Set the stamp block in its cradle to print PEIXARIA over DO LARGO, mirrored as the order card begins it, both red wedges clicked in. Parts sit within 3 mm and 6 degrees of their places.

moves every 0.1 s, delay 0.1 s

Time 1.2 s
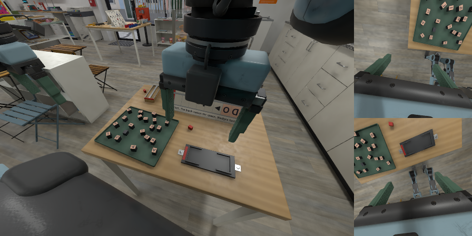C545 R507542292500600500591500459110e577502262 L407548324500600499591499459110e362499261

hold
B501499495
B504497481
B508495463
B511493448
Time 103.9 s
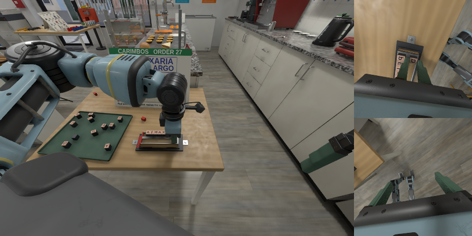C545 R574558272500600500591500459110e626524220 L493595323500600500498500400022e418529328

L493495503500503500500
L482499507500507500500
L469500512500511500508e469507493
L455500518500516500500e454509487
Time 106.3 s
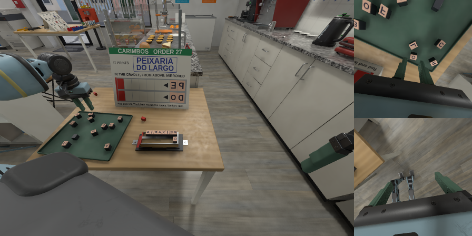C545 R574557272500600500591500459110e626524220 L386597365500600500401500485030e363540292

hold
hold
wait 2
L500506500
L499512500
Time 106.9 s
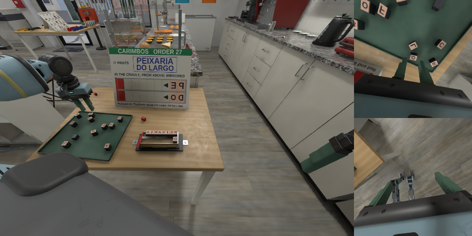C545 R574557272500600500591500459110e626524220 L386598365500600500401500485030e363540292

L499515500
L500514501
L501512501
L500509500
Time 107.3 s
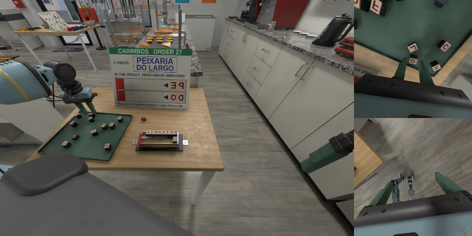C545 R574557272500600500591500459110e626524220 L386603365500600499401500485030e363540292

hold
L500501500501500500483
hold
L500500500500500500500
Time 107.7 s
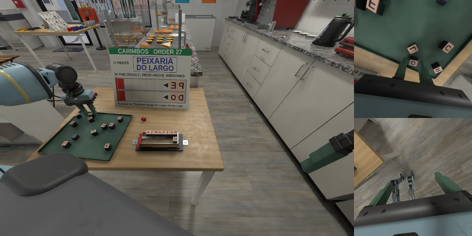C545 R574557272500600500591500459110e626524220 L386605365500600500401500485022e363541292

hold
hold
L500498500500500500493
L500494500500500500504
L500486500
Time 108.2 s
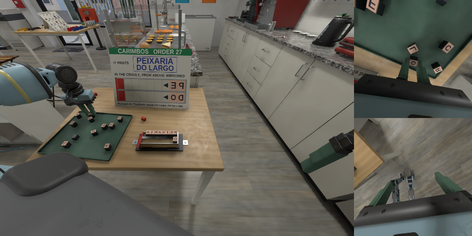C545 R574557272500600500591500459110e626524220 L386604365500600500401500485019e363540292

L500478499
L501472500
L502470499500499500500
L508476496500496500500
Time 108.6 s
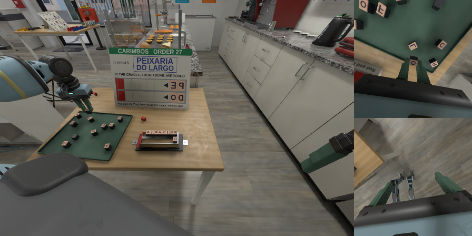C545 R574557272500600500591500459110e626524220 L386596365500600500401500485019e362540292

L517484492500493500500
L531493487500488500500
L544498482499483500500
L554500478499479500500
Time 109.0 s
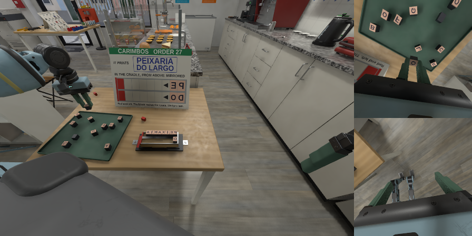C545 R574557272500600500591500459110e626524220 L393589362500600501403500475019e362539291

Re501500500 L560500475500476500500e507498511
L563500474500475499500e511497515
L563501473499475499500e515494520
L563500474500475499500e520492524
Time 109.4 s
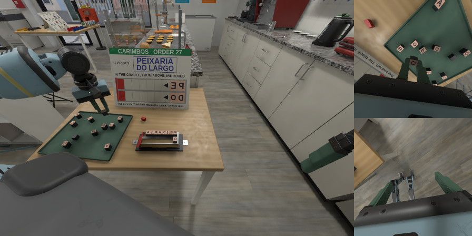C545 R574558272500600500591500459110e626524220 L421589350500600500420500441019e367537298

L563501474500475499500e524492527
L563500473499475499500
L563500473499474499500
L563500474500474499500
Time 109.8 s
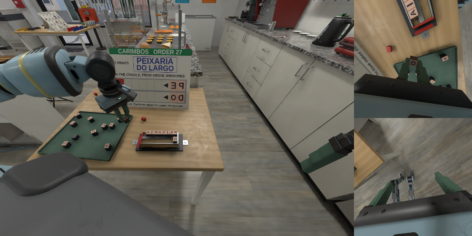C545 R574558272500600500591500459110e626524220 L448589339500600500446500416019e380532311

L562500474500475499500e548490531
L560500475500476499500e550492528
L557501476499477499500e552492524
L547500480499481499500e546491517
